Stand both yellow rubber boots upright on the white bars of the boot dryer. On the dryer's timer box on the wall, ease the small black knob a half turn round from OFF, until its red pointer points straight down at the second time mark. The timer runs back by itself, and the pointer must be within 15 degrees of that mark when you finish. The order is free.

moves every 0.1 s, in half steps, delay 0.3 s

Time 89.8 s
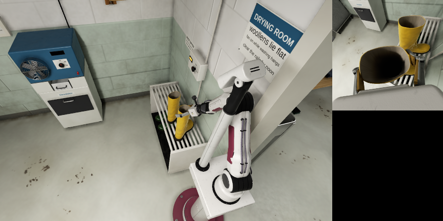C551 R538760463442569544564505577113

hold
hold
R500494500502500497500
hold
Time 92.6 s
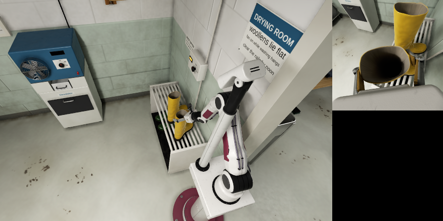C551 R537780467449567554569494572113

hold
hold
R501504498
hold
R501502498500500500500
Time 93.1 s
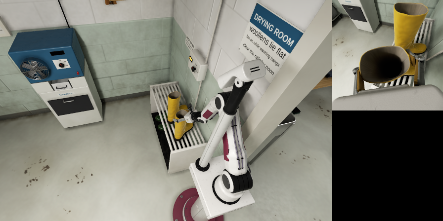C551 R537780468449567554569494572113

hold
hold
hold
hold
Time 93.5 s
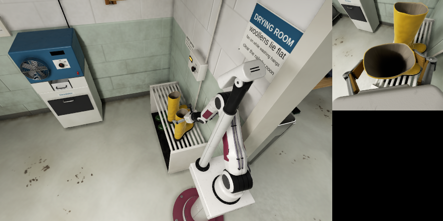C551 R537780468449567555569494572144

R508482498
R516462496
R522436490
R524424487500502500500
R529414499500508500500
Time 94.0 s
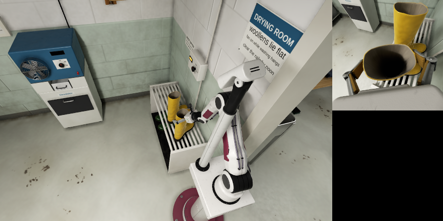C551 R538778467449566554569494572144

R531414519501518503500
R534428548502528504500
R529444571503536507500
R525456585504540509500
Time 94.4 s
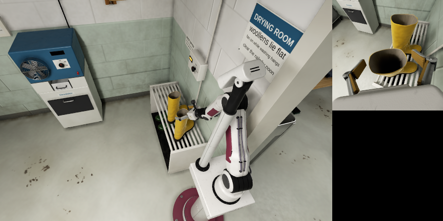C551 R543764467451566557572494569144

R520456591505542510460
R515452591506540513460
R509448590508538514460
R506444583507534516500
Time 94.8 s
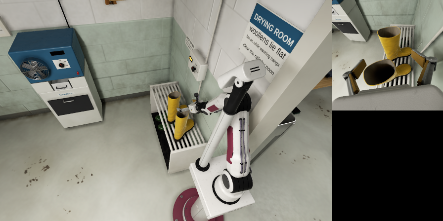C551 R547755480462563568586497551144

R503446572506532518460
R502460548496536533460
R500480523487544553474
R500494507479552569500
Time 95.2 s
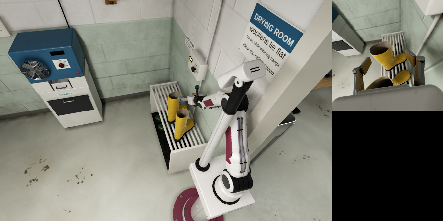C551 R549746495472557577595504532097

R499500502476556579500
R500500500474560582500
R500500500473560584500
R500500500472560586500
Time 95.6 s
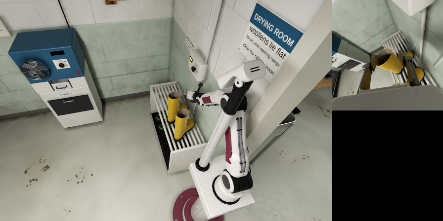C551 R548743498474556579592540502071

R500500500472560586500
R500500500472560586500
R500500500472560586500
R500500500472560586500
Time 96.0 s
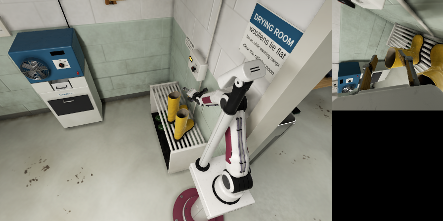C551 R548743498474556579555576465071

R500500500472560586500
R500500500471560583500
R500500500471560583500
R500500500472560586500
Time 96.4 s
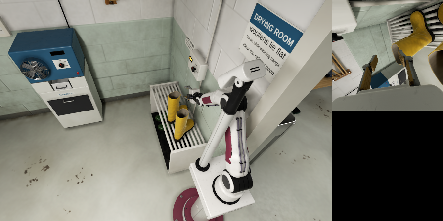C551 R548743498474555579496581442071

R500500500472560586500
R500500500472560586500
R500500500472560586500
R500500500472560586500
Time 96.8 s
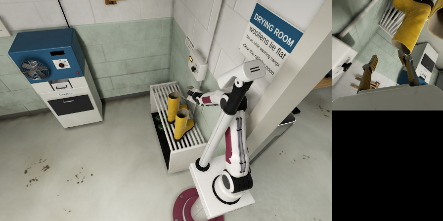C551 R548743498474556579439554442071

R500500500473560584500
R500500500472558581500
R500500500474554578500
R499506506481546563500
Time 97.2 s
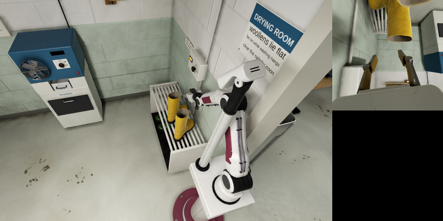C551 R548743498474556579406505465071

R496514519490536540500
R496522530495530520500
R499526537498528511500
R505524538498530508500
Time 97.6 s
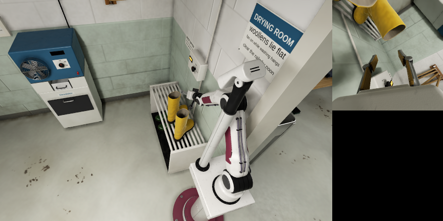C551 R548744499475555579406465495071

R511522539498530508500
R517516538497532510500
R519514535497530510500
R516508531496530511500
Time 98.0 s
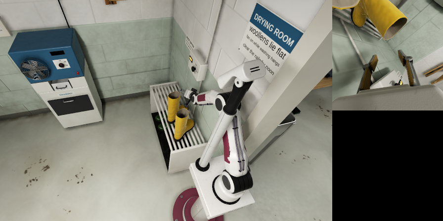C551 R549748506485555582409459511071

R517508529494530510500
R517502526494530513500
R513500524493528515500
R509494524492526516500
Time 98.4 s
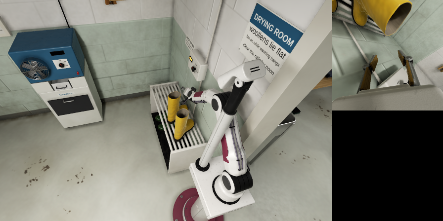C551 R552750511497557582416454528071

R503490525491524518500
R499486525492522521500
R494480525493520524500
R492472525494518525500
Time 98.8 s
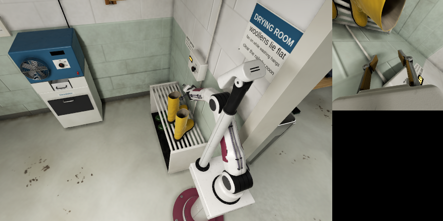C551 R554749516504561579426449543071

R486462527495516527500
R481456528497516528500
R475444529496514530500
R471436529498512531500
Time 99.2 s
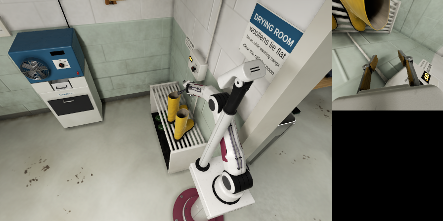C551 R552745520504564576439441553071

R467418524496512533500
R463398519496514533500
R474380508492520528500
R497376493491526518500
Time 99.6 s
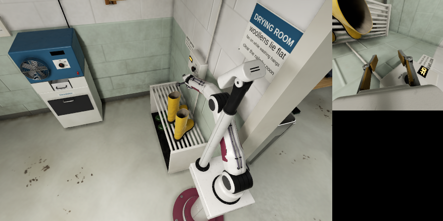C551 R548734525498566575455433559071

R528388484491532506500
R554408484496534495500
R565436490499530490500
R560460497501524491500
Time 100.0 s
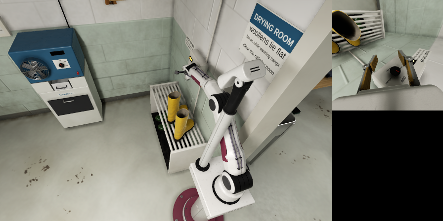C551 R546714525500569572473431567071

R548478501501516494500
R531490502502510497500
R518496501
hold
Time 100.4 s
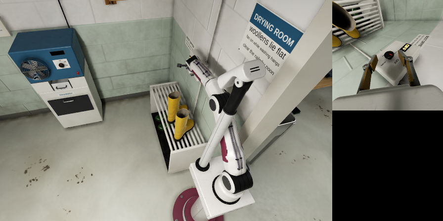C551 R556705524514569571480432571071

hold
hold
R502512513
R502524524
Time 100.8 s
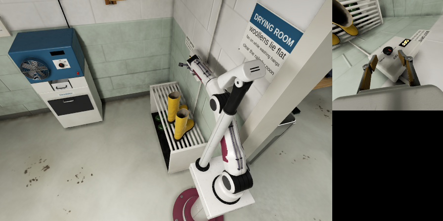C551 R558705524516569571481432571071

R504536535
R506538541
R507538539
R507534535
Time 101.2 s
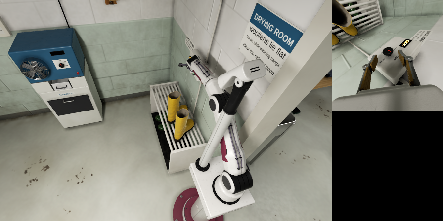C551 R559708527516569571481432571071

R505526526
R505520522
R503512514
hold
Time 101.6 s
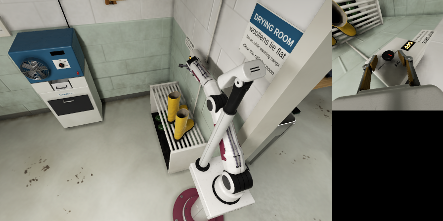C551 R560714533516569571481432571071

hold
R500500500500500500460
R500500500500500500460
R500500500500500500460
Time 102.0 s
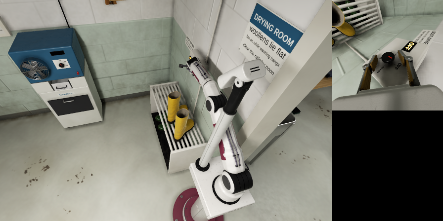C551 R560715535516569571481432571071

hold
R500500500500500500460
R500502500500500500460
R500502500500500500490
R500502500500500500490
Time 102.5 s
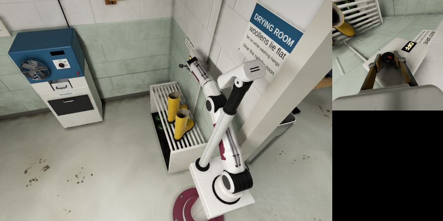C551 R560715535516569571481432570042

R500502500500500500490
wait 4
R502502501507502500500
R500502500515500502500
R503502499525500506500
R503502499528500508500
R501502498528500508500
R503502499526498507500
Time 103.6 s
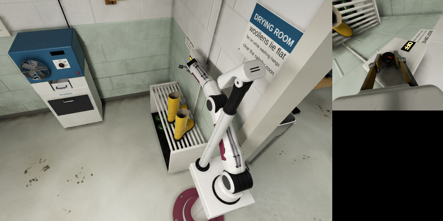C551 R560715535516563576482426565042

R503502499524498507500
R503502499522498506500
R503502499519500504500
R503502499519500504500
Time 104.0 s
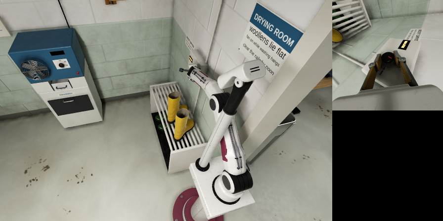C551 R560716535513550585486416552042

R503502499517500503500
R503502499519500504500
R503504499519500504500
R503504499520500505500
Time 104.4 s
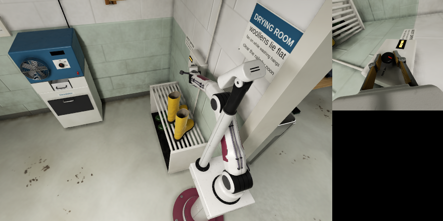C551 R560716535511540591489410542042

R503504499525500506500
R503504499528500508500
R503504499534500509500
R503506499539500509500
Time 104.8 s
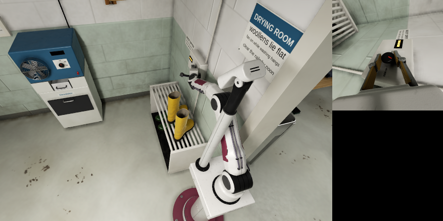C551 R560716535510529595492405530042

R503506499543500510500
R503506499545502511500
R503506499547502512500
R502506501547502512500
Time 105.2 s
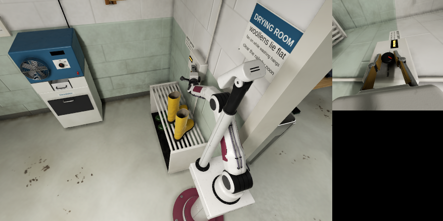C551 R560716535508508599498400508042

R502506501544500512500
R502506501540500510500
R502506501536500510500
R502506501530502509500
